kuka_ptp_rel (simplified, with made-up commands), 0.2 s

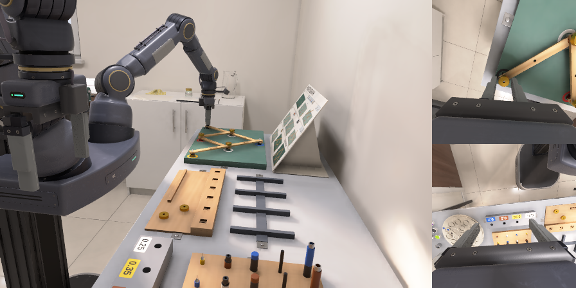R joints 16 -9 -15 113 -21 67 -25, 268 -420 255, 0 0 -100, 0 100 0, 110. L joints 41 41 -34 74 16 52 124, 309 662 58, 0 0 -100, 27 -96 0, 31. Torso joints 532. Base. Camera 543 -799 430, -12 94 -31, 99 14 4

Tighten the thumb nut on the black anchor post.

L: PTP_REL {A1 0.04, A2 0.13, A3 -0.03, A4 -0.23, A5 0.00, A6 0.26, A7 0.12}
L: GRIP(0.4)
